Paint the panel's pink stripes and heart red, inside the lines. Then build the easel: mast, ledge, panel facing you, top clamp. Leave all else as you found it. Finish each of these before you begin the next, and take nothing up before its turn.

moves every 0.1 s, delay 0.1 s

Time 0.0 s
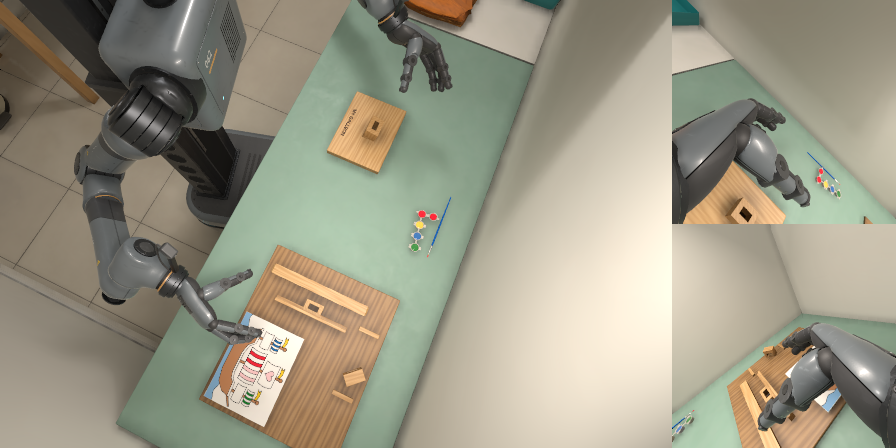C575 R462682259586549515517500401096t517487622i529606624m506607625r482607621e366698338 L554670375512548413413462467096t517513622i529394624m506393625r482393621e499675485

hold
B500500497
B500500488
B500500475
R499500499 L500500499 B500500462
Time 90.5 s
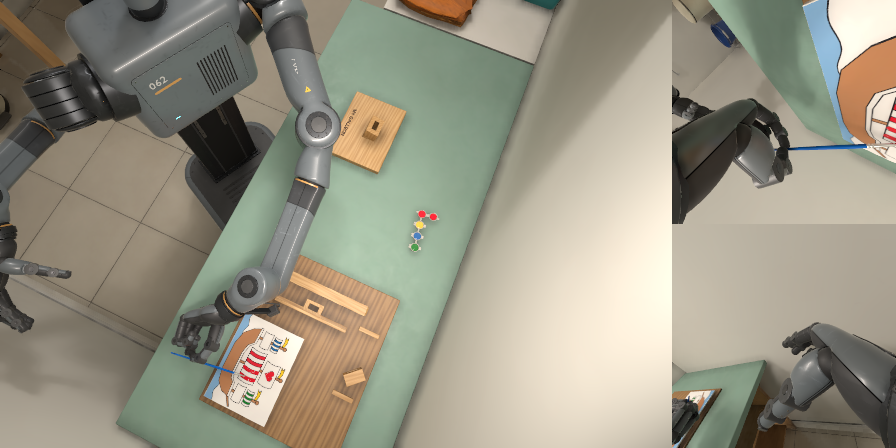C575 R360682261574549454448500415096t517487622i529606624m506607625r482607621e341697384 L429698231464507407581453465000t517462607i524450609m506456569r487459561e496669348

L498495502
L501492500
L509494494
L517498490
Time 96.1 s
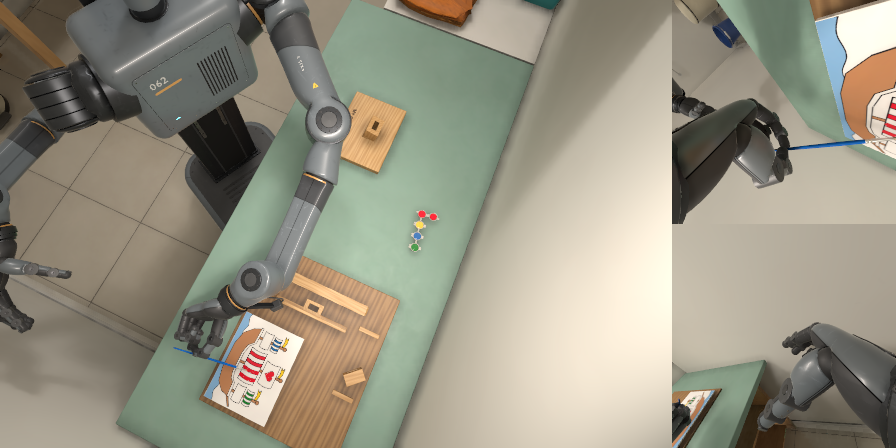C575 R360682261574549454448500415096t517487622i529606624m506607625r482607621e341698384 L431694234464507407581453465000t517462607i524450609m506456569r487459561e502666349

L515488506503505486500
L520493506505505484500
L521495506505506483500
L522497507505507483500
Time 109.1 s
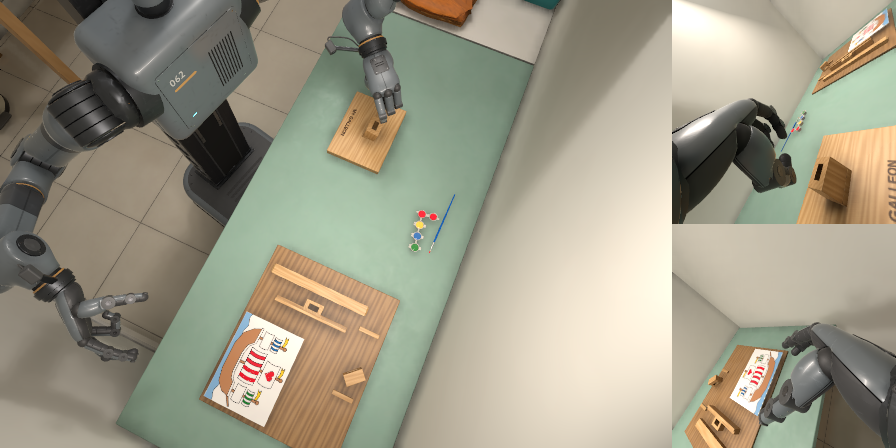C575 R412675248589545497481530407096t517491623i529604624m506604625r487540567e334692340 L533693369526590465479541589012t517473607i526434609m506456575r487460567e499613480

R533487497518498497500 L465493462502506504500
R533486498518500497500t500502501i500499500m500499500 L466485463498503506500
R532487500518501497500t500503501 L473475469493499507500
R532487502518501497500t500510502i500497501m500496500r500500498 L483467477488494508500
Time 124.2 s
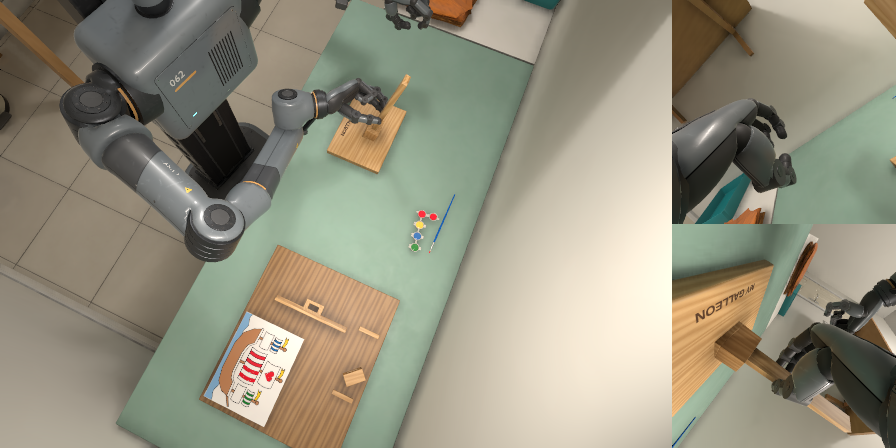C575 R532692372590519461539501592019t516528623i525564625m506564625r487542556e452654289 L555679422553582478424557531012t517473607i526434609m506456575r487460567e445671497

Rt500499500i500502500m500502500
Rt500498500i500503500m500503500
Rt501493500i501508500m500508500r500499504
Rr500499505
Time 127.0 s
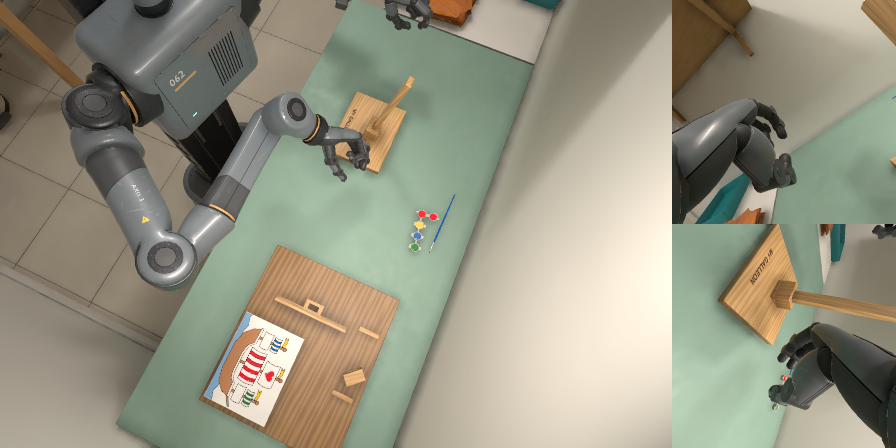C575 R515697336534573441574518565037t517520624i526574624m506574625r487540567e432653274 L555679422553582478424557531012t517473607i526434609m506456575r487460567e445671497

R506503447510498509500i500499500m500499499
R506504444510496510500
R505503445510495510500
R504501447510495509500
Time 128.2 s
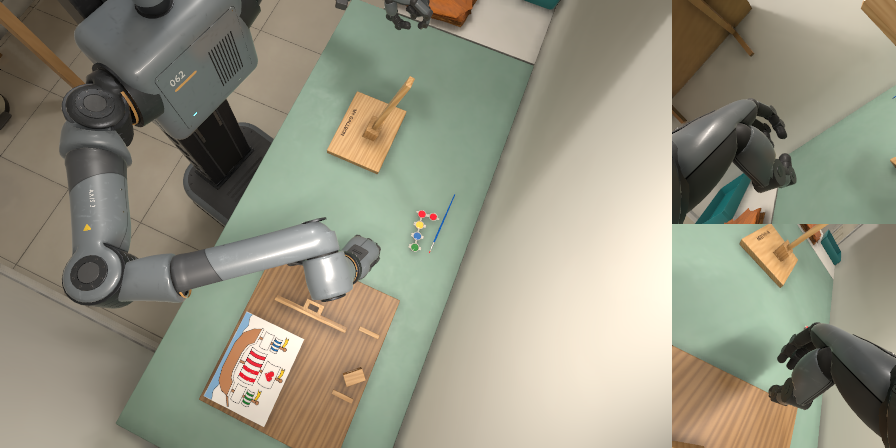C575 R518698277509597479554513584036t517520624i526573624m506573624r487540567e415643267 L555679422553582478424557531012t517473607i526434609m506456575r487460567e445671497

R483491450512494511500e529500507
R479489454512494511500e533496512
R477495462510495509500t500501500
R480507474507497507500t500507499i500497500m500497500r500500499
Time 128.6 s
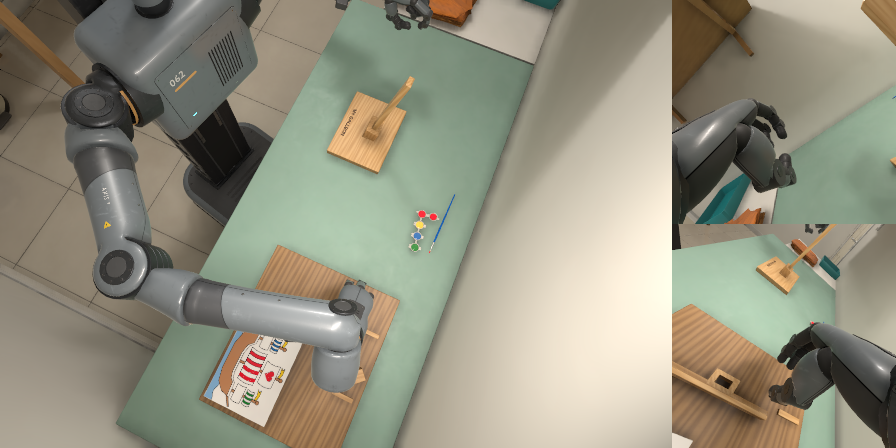C575 R510694256495600498543504590036t517520624i526573624m506573624r487540567e426644270 L555679422553582478424557531012t517473607i526434609m506456575r487460567e445671497

R485517485503498505500t500501500i500499500m500499500r500499500
R492520494t500503500i500499500r500499500
R496516498500500502500t501514497i499493499m500493498r500500498
R499508500t500499500i500499500m500500501r500501500
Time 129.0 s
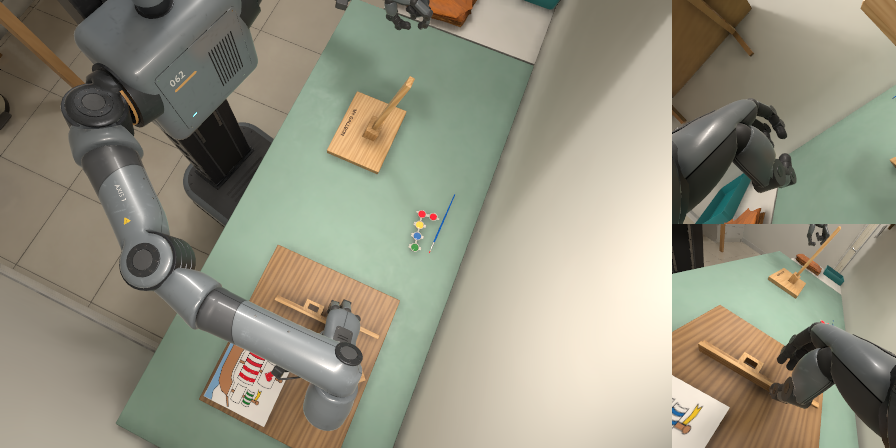C575 R504700249489599505540500592032t517523623i526571624m506571624r487540567e432647273 L555679422553582478424557531012t517473607i526434609m506456575r487460567e445671497

Rt501510498i500494499m500495499r500501499
R500500500499500500500t499494501i500501500m500501501r500500501
Rr500500501
Ri500502501
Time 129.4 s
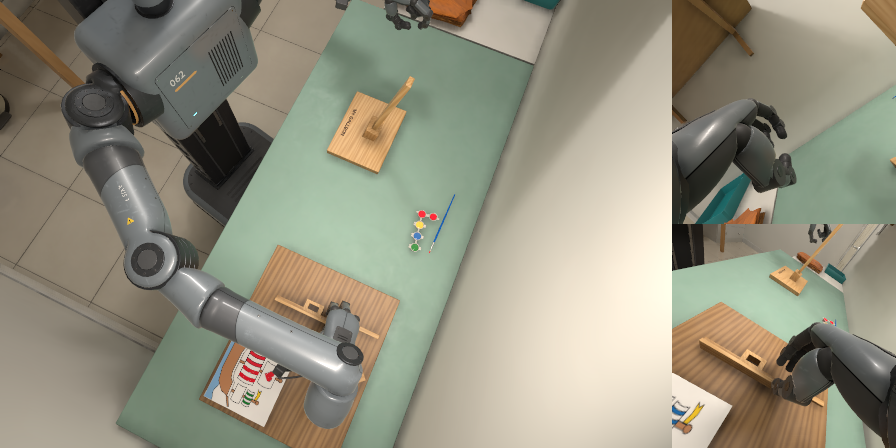C575 R503702249488599505540500592020t517531622i525566624m506567624r487541566e433648274 L555679422553582478424557531012t517473607i526434609m506456575r487460567e445671497

R500504500t500497501
R500512501500501499500
R499518501501501498500
R498519501
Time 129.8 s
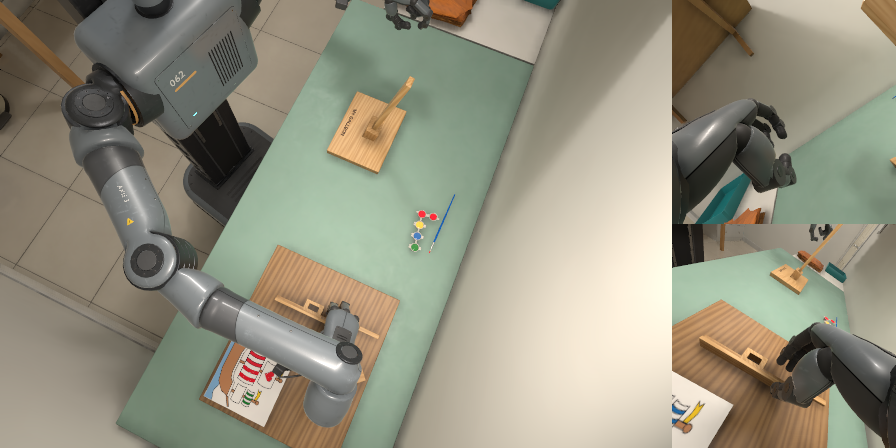C575 R503705249488599505540500592027t517525623i525568625m506568624r487541567e432649274 L555679422553582478424557531012t517473607i526434609m506456575r487460567e445671497

R498516501
R499513501
R499509501
hold
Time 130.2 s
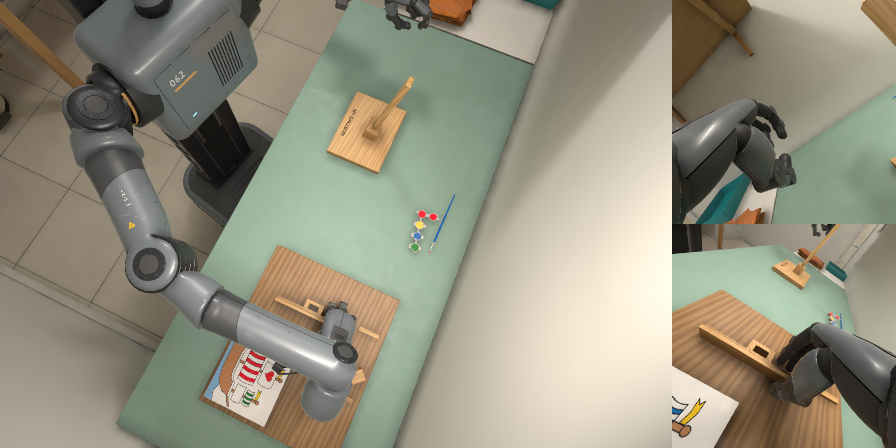C575 R502712249489599506541499591027t517525624i525568625m506568624r487541567e431653273 L555679422553582478424557531012t517473607i526434609m506456575r487460567e445671497

hold
hold
Rt500506500i500495500m500496500
hold
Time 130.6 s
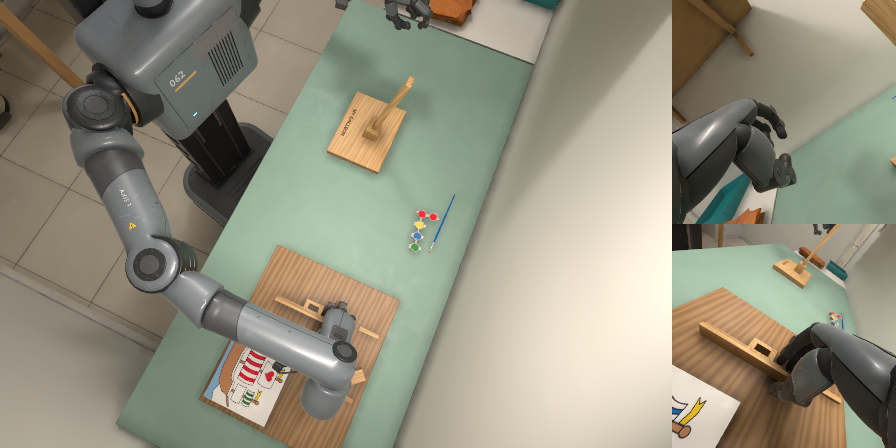C575 R502713249490599506541499591027t517525624i525568625m506568624r487541567e431653273 L555679422553582478424557531012t517473607i526434609m506456575r487460567e445671497

Ri499495500m500496500
Rt500505500i499494500m500496500
Rt500504500i499495500m500496500
Rt500504500i499494500m500496500
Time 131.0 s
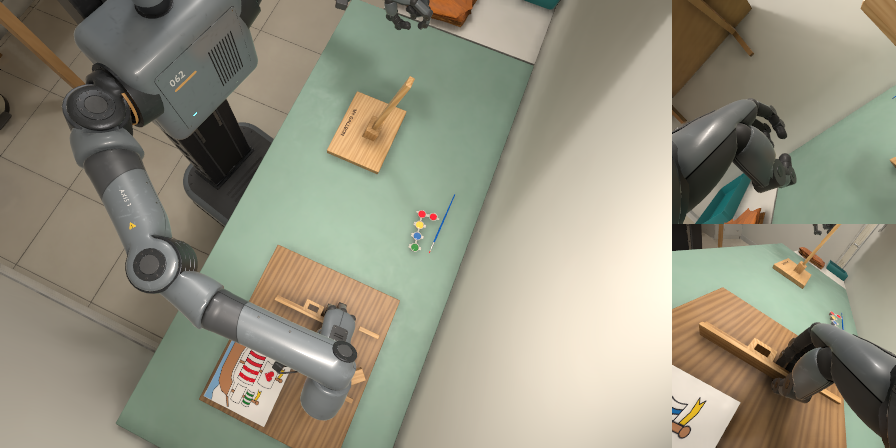C575 R502713249490599506541499591014t517532624i525562625m506563624r487541567e431653273 L555679422553582478424557531012t517473607i526434609m506456575r487460567e445671497

Rt500500499i500499500m500496501
Rm500496500
Rm500495500
Rt501506499i500495499m500498499
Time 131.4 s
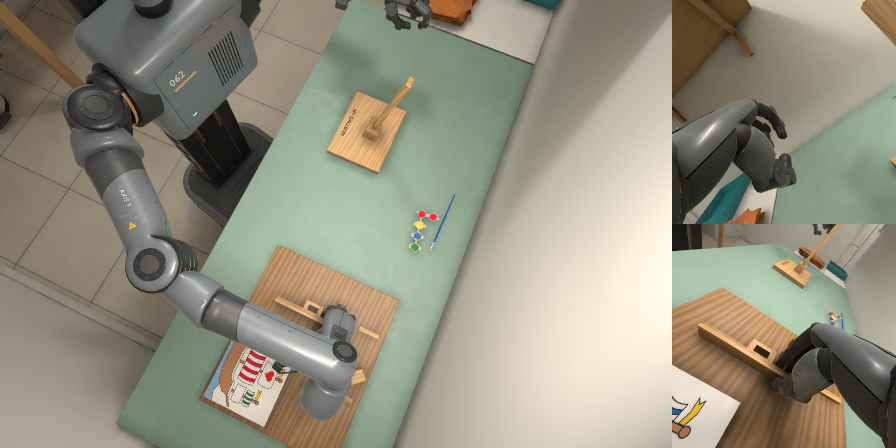C575 R502713249490599506541499591012t517531623i525560625m506559625r487541567e431653273 L555679422553582478424557531012t517473607i526434609m506456575r487460567e445671497

Rt502521494i499488496m500493496r500500498
Rt504532487i499483493m500488493r500500497
R500497500t505535484i498481492m500485492
R500491500t505534484m500484492r500500497
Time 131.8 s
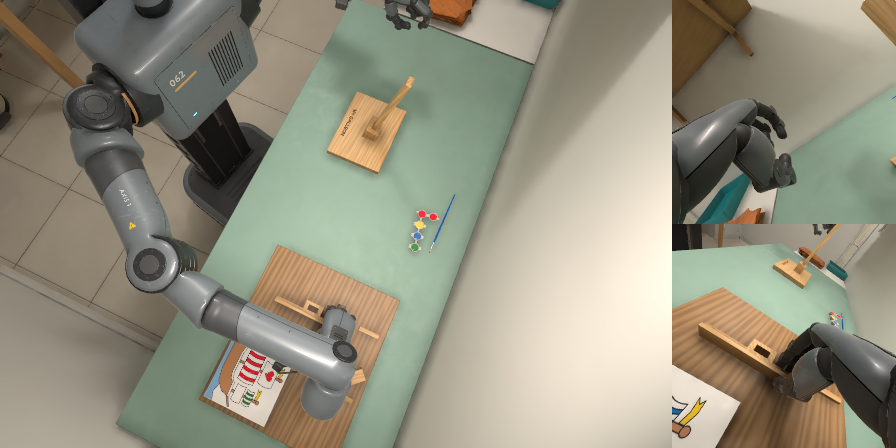C575 R502713249489599506541499591008t516534623i524558625m506558624r487541564e431653273 L555679422553582478424557531012t517473607i526434609m506456575r487460567e445671497

R500485500m500484491r500500497e497489498
R500480500e495488498
R500478500500501500500i498480491r500500497e497490497
R500482500
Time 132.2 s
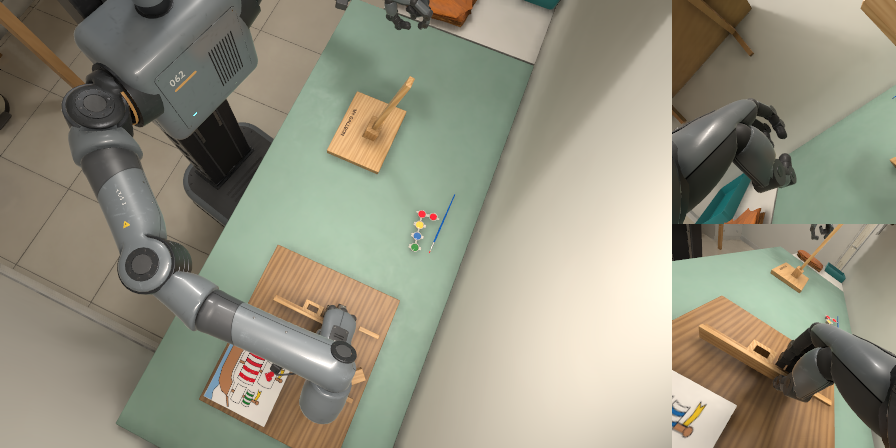C575 R502706249490599506541499591007t516535623i524558625m506558624r487541561e430650272 L555679422553582478424557531012t517473607i526434609m506456575r487460567e445671497

R500488500
Rr500501497
R500499500
hold
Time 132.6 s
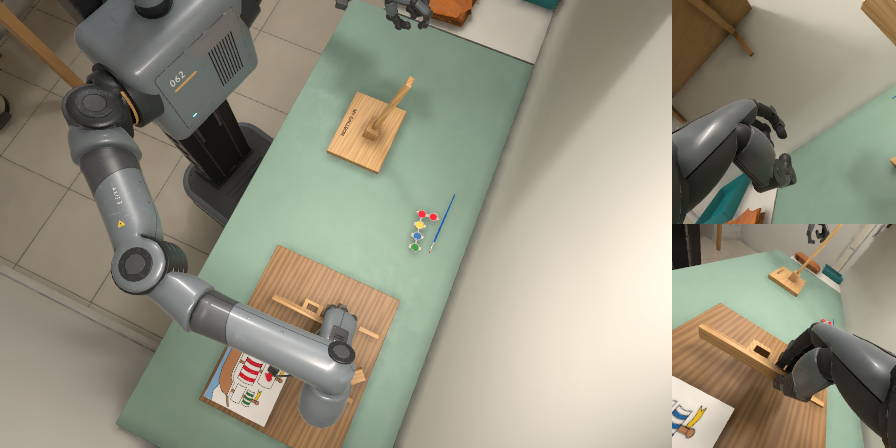C575 R502702249490599506541499591007t516535623i524558625m506558624r487541558e429648272 L555679422553582478424557531012t517473607i526434609m506456575r487460567e445671497

hold
R500490505500502500500r500501499
R501481511500504499500
R501481524499510498500
R501486536499515497500
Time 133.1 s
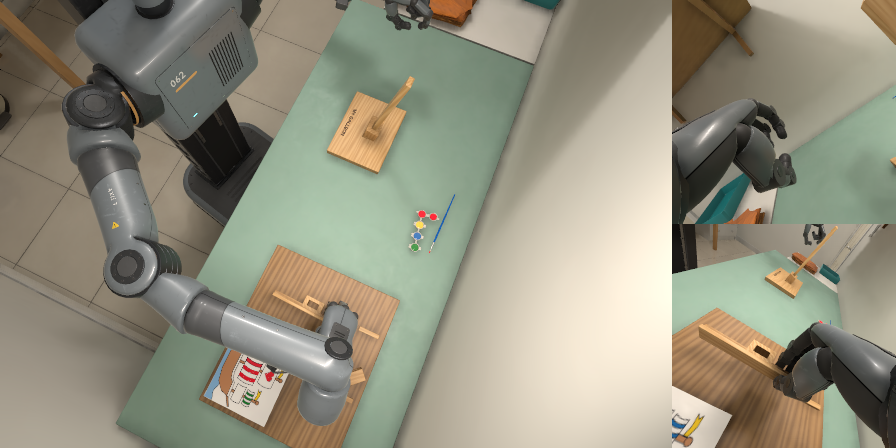C575 R503698251490599506544499590007t516535623i524558625m506558624r486542556e425646270 L555679422553582478424557531012t517473607i526434609m506456575r487460567e445671497

R502485543500517497500
R504483543501518497500e463487495
R505480542501518497500e469482498
R506479541501517497500
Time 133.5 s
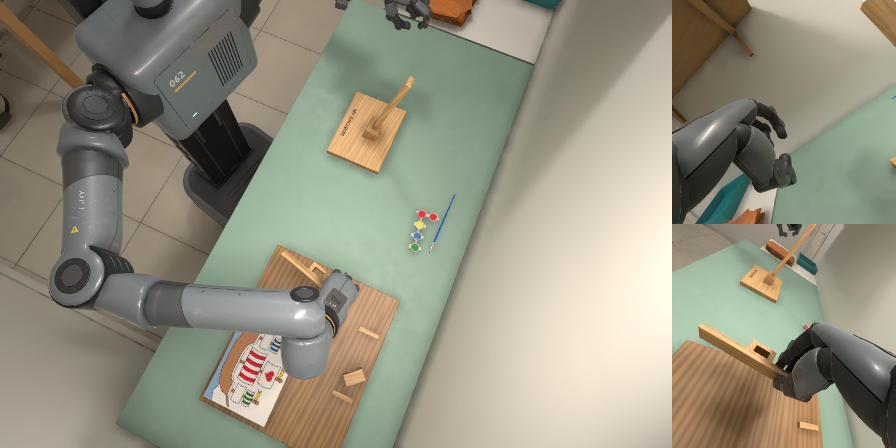C575 R504691268495600507564498577007t516535623i524558625m506558624r486543556e408642266 L555679422553582478424557531012t517473607i526434609m506456575r487460567e445671497

R506479537502516498500
R507478532502514498500
R506481526501512499500
R506483522501510499500
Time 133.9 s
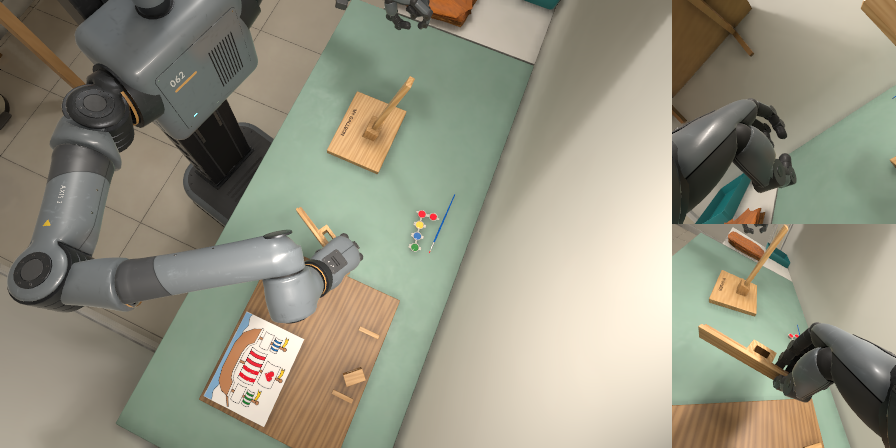C575 R506681285500600509580494559007t516535623i524558625m506558624r486543556e400635266 L555679422553582478424557531012t517473607i526434609m506456575r487460567e445672497

R508479525502512499500
R510473531502515500500
R513469536502516501500e506481503
R515467538502517501500e513480504
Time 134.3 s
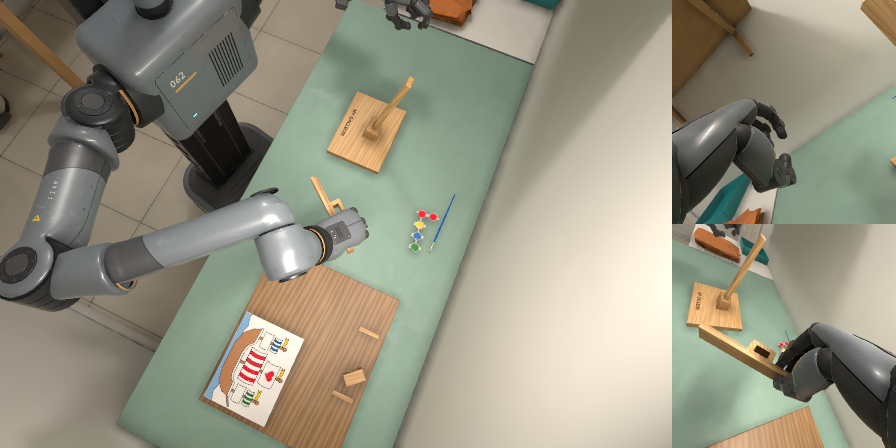C575 R509672296503599511590493543007t516535623i524558625m506558624r486543556e399630267 L555679422553582478424557531012t517473607i526434609m506456575r487460567e445672497

R517468538502518501500e519482505
R518469538503518502500e524482507
R519470539504518503500e530480510
R520472540503518504500e535479513
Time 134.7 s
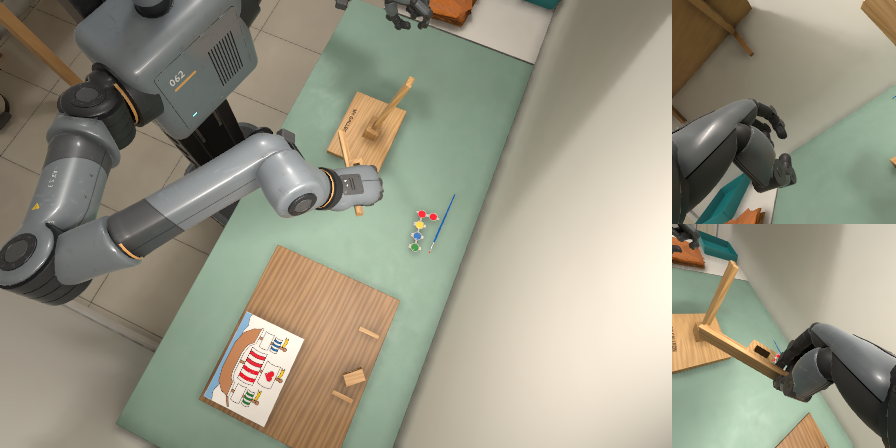C575 R516658313503599514598494519007t516535623i524558625m506558624r486543556e407622269 L555679422553582478424557531012t517473607i526434609m506456575r487460567e445671497

R522475541503517505500e540479517
R523478541503517506500e542479522
R524480541503517506500e542480526
R523481540503516506500e540480531
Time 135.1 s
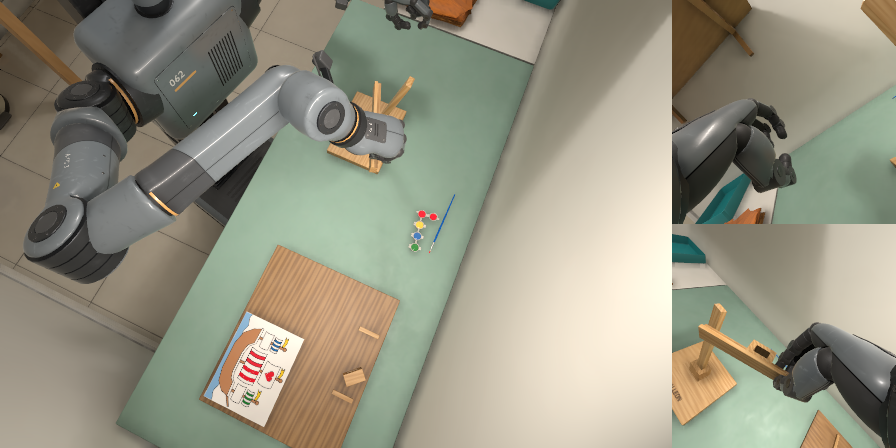C575 R525647332499598518600503493007t516535623i524558625m506558624r486543556e424613277 L555679422553582478424557531012t517473607i526434609m506456575r487460567e445671497

R524483541503516506500
R523486541502516506500
R520495536502513506500
R516505527502510505500
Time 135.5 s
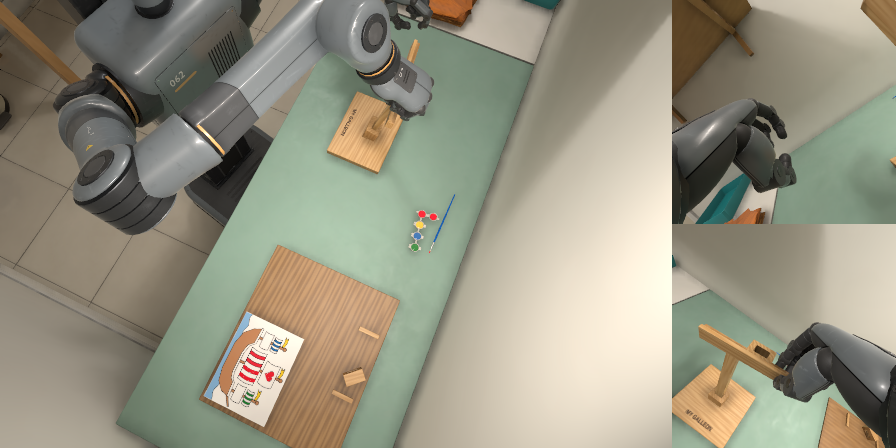C575 R534640350493597523594514470007t516535623i524558625m506558624r486543556e441605292 L555679422553582478424557531012t517473607i526434609m506456575r487460567e445671497

R509513513
R503516503e504502502
R499510499
R499502499
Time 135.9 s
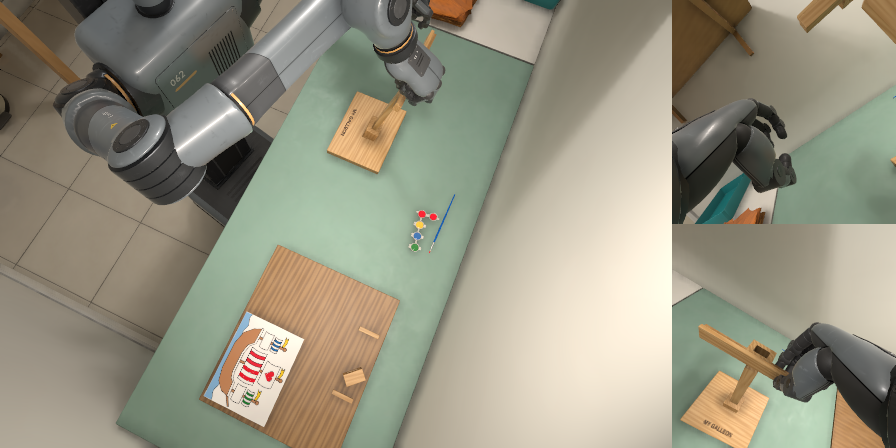C575 R539645357490596525590519462007t516535623i524558625m506558624r486543556e448605299 L555679422553582478424557531012t517473607i526434609m506456575r487460567e445671497

hold
hold
R497502502499500501500
R494504504499500502500
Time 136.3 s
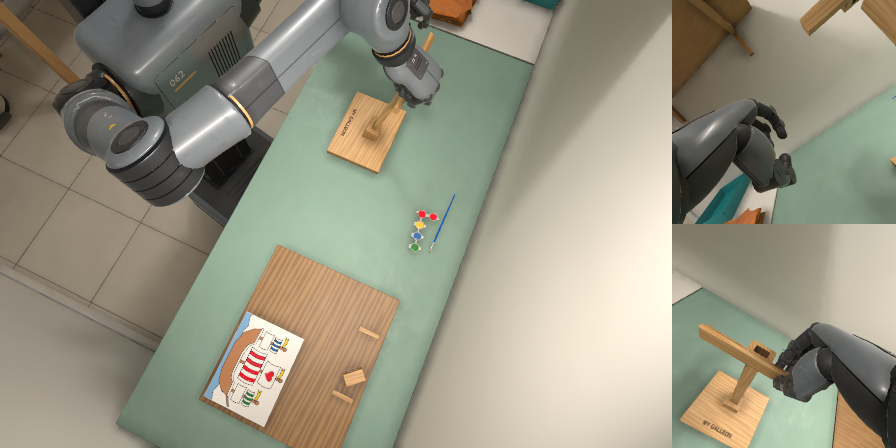C575 R539645357491596525590519462007t516535623i524558625m506558624r486543556e448605299 L555679422553582478424557531012t517473607i526434609m506456575r487460567e445671497

R494505504
R496505503t506533484m500485492
R498505501
R499505500
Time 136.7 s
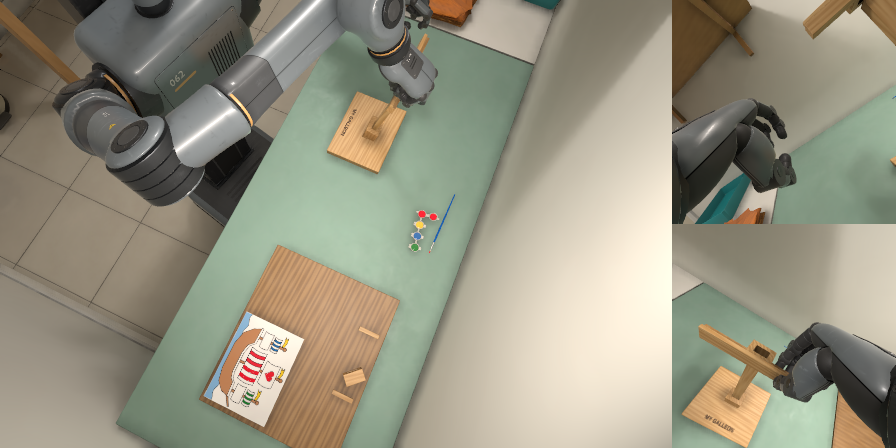C575 R537647359489596524590520462007t516535623i524558625m506558624r486543556e448605299 L555679422553582478424557531012t517473607i526434609m506456575r487460567e445671497

R499505500
R499505501
hold
hold
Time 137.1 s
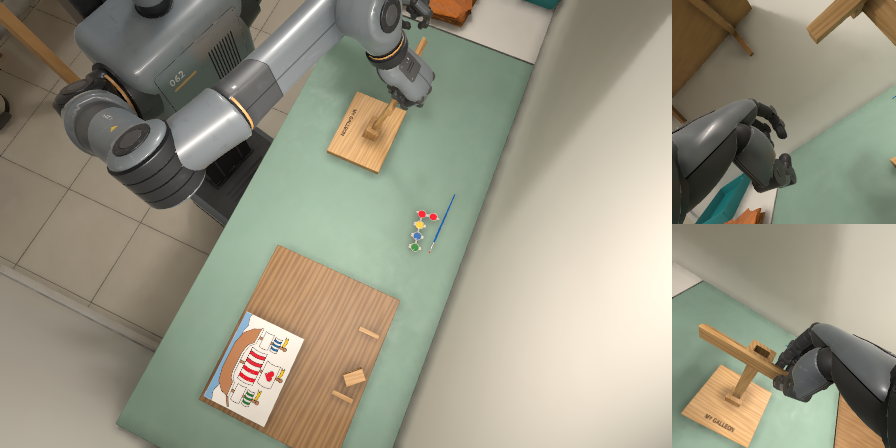C575 R536650359489596524590520462007t517535623i524558625m506558624r486543556e448606298 L555679422553582478424557531012t517473607i526434609m506456575r487460567e445671497

hold
R497511501
R494522502
R493528502
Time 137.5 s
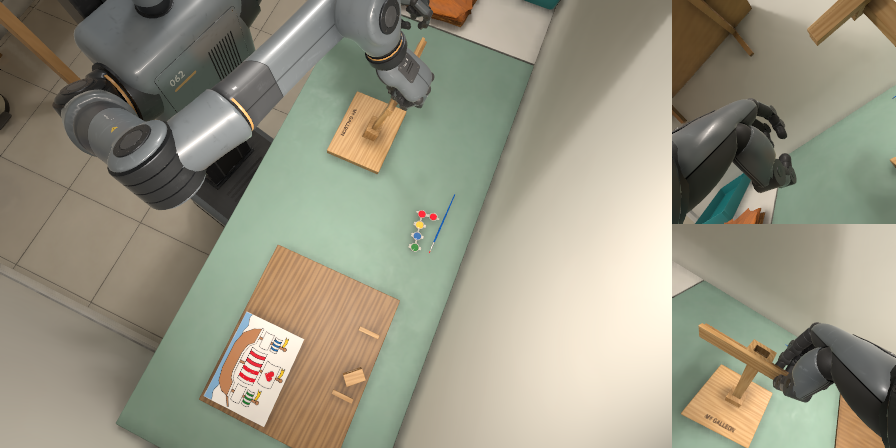C575 R536652359489596524590520462007t517535623i524558625m506558624r486543556e448606298 L555679422553582478424557531012t517473607i526434609m506456575r487460567e445671497

R493530502e500507495
R493531503i498479490e501506496
R493531504
R493531504
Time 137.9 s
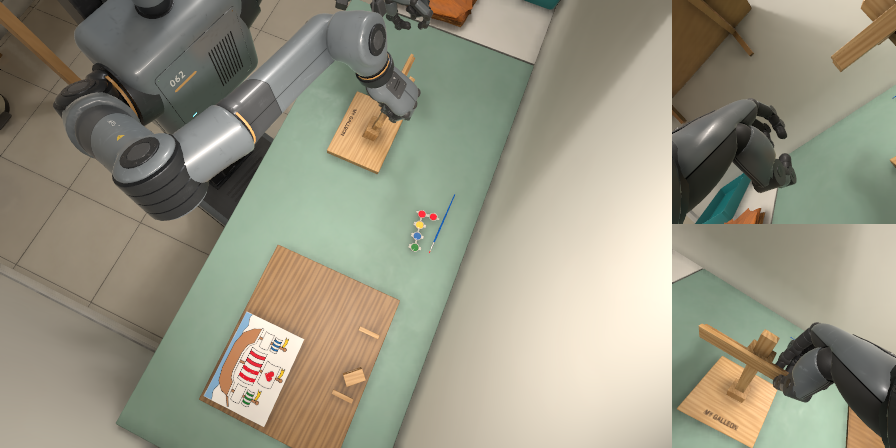C575 R533665360489596524590520461007t517535623i524558625m506558624r486543556e448610295 L555679422553582478424557531012t517473607i526434609m506456575r487460567e445671497

R493531503
R493531503
R493531503
R493531503e503509499
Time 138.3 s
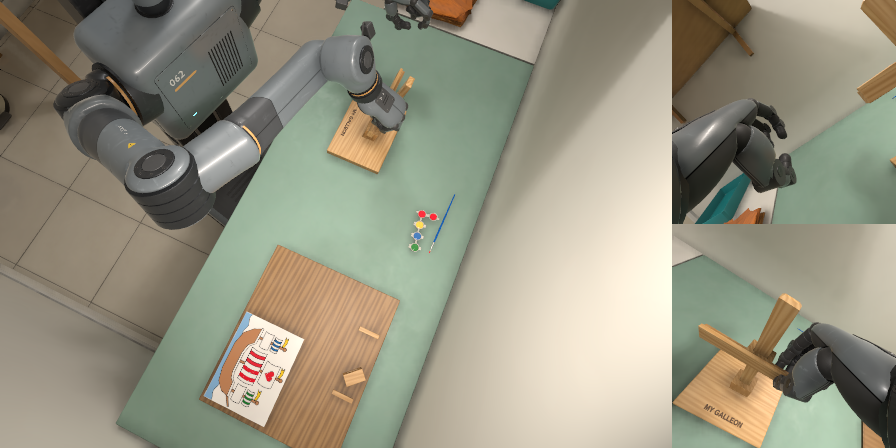C575 R530678362489596524590520461007t517535623i524558625m506558624r486543556e449615294 L555679422553582478424557531012t517473607i526434609m506456575r487460567e445671497

R493531503
R493530503
R493528503
R495522502
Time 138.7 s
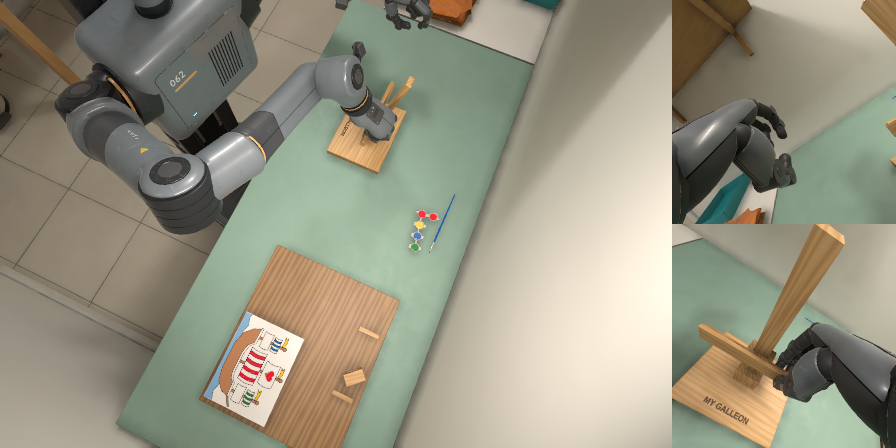C575 R527692363489596525590520461007t517535623i524558625m506558624r486543556e451620293 L555679422553582478424557531012t517473607i526434609m506456575r487460567e445671497

R496515502
R497510502500499500500
R498509501
R499505500
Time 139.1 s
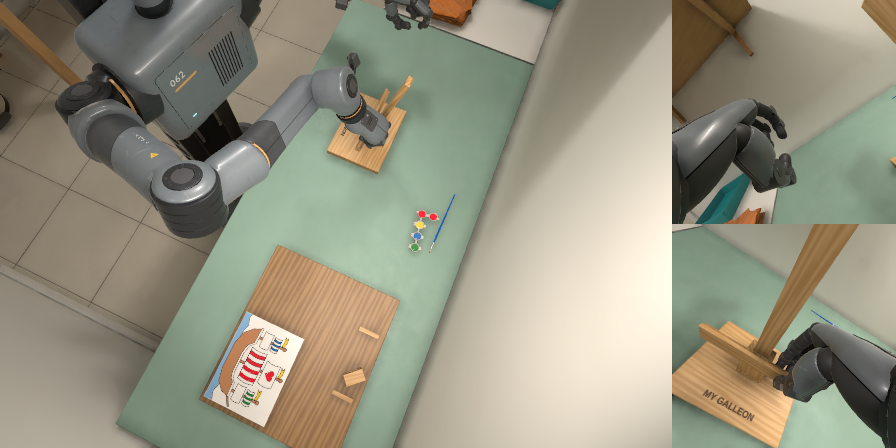C575 R525699364489596524590520462007t517535623i524558625m506558624r486543556e452623293 L555679422553582478424557531012t517473607i526434609m506456575r487460567e445671497

hold
hold
Li500500501
Lt500503504i500496506m500500504
Lt499513513i501484515m500497521
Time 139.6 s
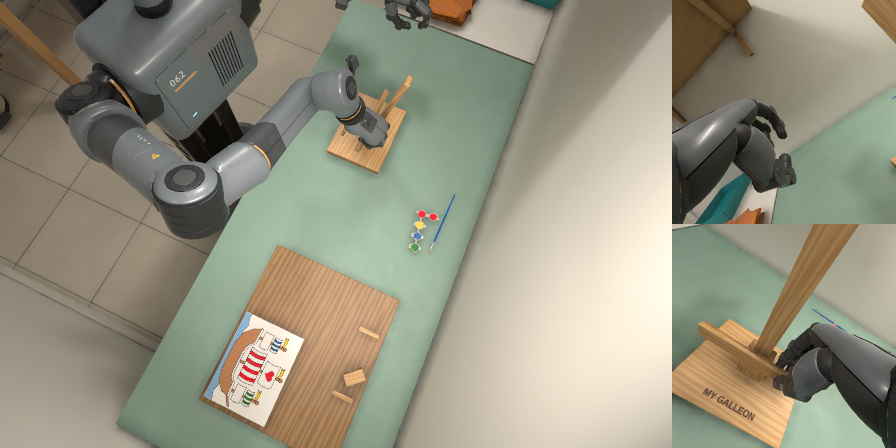C575 R525701364489596524590520462007t517535623i524558625m506558624r486543556e452624293 L555679422553582478424557531012t517473607i526434609m506456575r487460567e445671497

Lt500524516i502469515m500477542
Lt500530511i503469508m500445544
Lt501527503i502477500m500446528
Lm500463510
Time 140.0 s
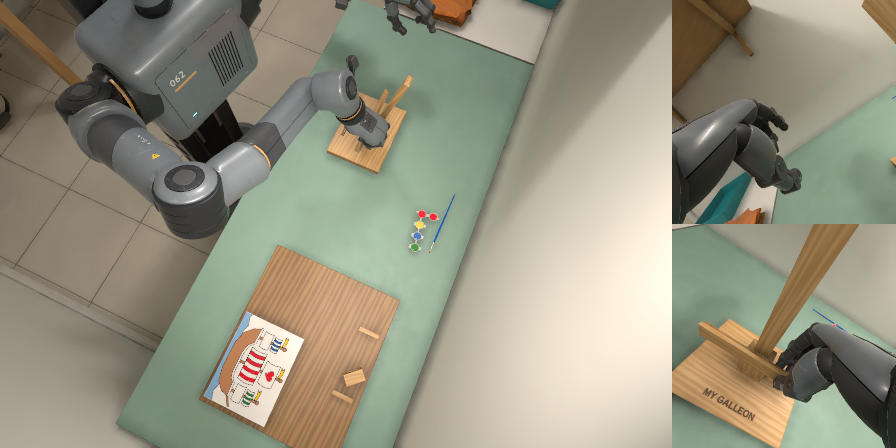C575 R525701364489596524590520462007t517535623i524558625m506558624r486543556e452624293 L555679422553582478424557531059t517495623i528404625m506436616r487460567e445671497

Lt500509498m500481500
hold
hold
hold
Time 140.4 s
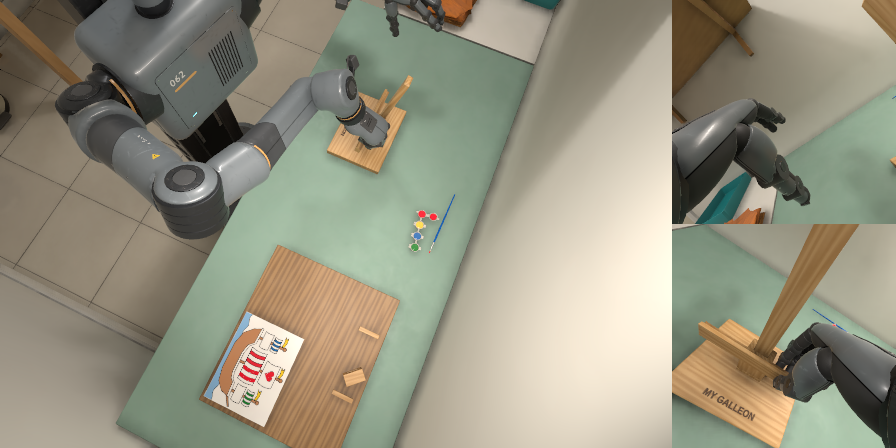C575 R525701364489596524590520462007t517535623i524558625m506558624r486543556e452624293 L555679422553582478424557531096t517512622i529394623m506395625r487460567e445671497

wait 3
Rt505527489i499483493m500488494
Rt502511497i499493498m500495498
Rt500499500i500501500m500501500
Rt500499500i500501500
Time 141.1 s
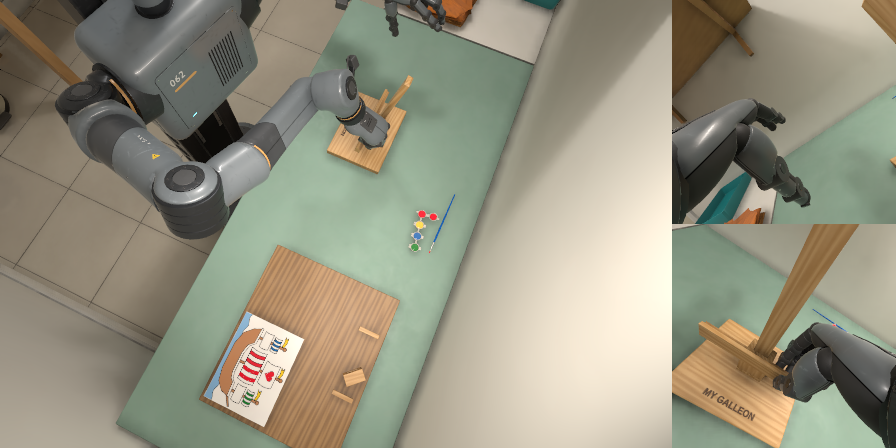C575 R525701364489596524590520462008t517534623i524558625m506558624r486543556e452624293 L555679422553582478424557531096t517513622i529394623m506393625r487460567e445671497

Rt500499500i500502500m500502500
Rt500499500i500502500m500502500
Rt500496500i501506500m500505500r500500501
Rt500492500i501508500m500507500r500499505
